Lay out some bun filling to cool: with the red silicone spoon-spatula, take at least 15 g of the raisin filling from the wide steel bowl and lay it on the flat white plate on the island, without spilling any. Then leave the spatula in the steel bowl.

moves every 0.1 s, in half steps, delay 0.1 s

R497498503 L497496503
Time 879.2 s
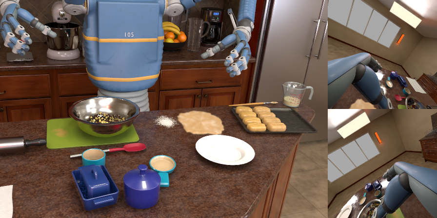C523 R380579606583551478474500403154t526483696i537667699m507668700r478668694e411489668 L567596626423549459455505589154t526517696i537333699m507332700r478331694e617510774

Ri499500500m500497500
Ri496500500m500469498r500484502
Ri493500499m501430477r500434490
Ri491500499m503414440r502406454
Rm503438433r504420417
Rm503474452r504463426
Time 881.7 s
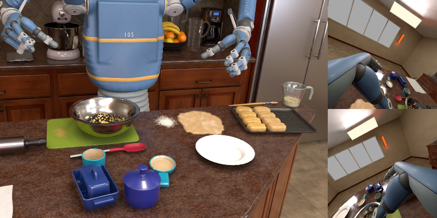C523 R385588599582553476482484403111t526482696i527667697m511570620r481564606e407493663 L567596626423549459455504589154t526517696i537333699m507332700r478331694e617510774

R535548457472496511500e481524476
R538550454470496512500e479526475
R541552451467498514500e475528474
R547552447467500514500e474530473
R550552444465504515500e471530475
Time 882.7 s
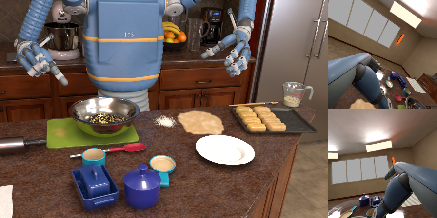C523 R405610573569551449487439422111t526482696i527667697m511570620r481564606e393504653 L567596626423549459455504589154t526517696i537333699m507332700r478331694e617510775

R548536437472526518500e461536477
R546530438474528518500e461538477
R541526438478530520500e461538479
R536522441482532519500e461538479
R529518443487534519500e460538481
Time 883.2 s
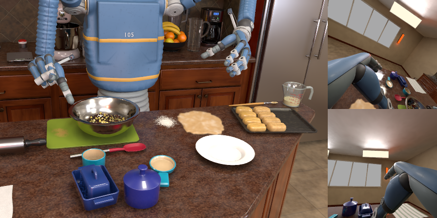C523 R413617558550547427482424438111t526482696i527667697m511570620r481564606e385511649 L567596626423549459455504589154t526517696i537333699m507332700r478331694e617510775

R524516445491536518500e457536482
R518516449496536518500e459538483
R514512454500536517500e459538485
R511512459507536517500e460536488
R507508464510534514500e459536489
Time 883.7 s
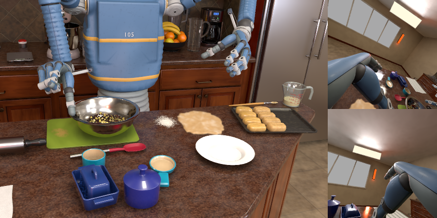C523 R416621547522550416477419446111t527482696i527667697m511570620r481564606e376518646 L567596626423549459455504589154t526517696i537333699m507332700r478331694e617510775

R503508467514530514500e461534490
R499506472517528512500e463534491
R497506478519526511500e465532491
R498504482520522509500e464532493
R497504486520520509500e468530495
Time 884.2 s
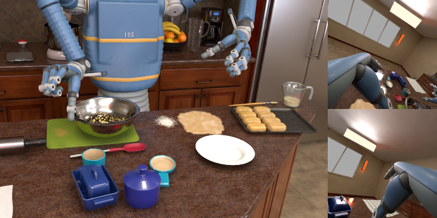C523 R416624541498561421472423442111t527482696i527667697m511570620r481564606e368523645 L567596626423549459455504589154t526517696i537333699m507332700r478331694e617510775

R497504490521516508500e470530495
R498502493521514506500e474528495
R498498495519512505500e476524496
R497498497520510503500e480522497
R496500499518508502500e484522496
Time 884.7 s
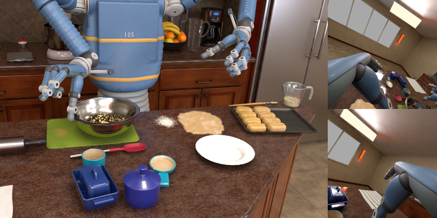C523 R415625539486572432468432434111t527482696i527667697m511570620r481564606e361527645 L567596626423549459455504589154t526517696i537333699m507332700r478331694e617510775

R498498499516506502500e486520497
R499496502513504500500
R497494501510502502500e492516497
R497496501508502501500
hold
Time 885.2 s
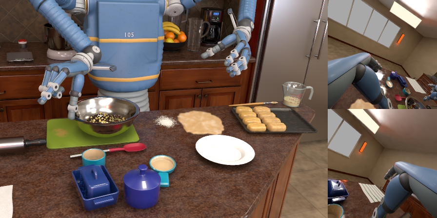C523 R415626539482578440467438429111t527482696i527667697m511570620r481564606e358529645 L567596626423549459455504589154t526517696i537333699m507332700r478331694e617510775

R499496502503500499500
hold
hold
hold
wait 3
R494496504
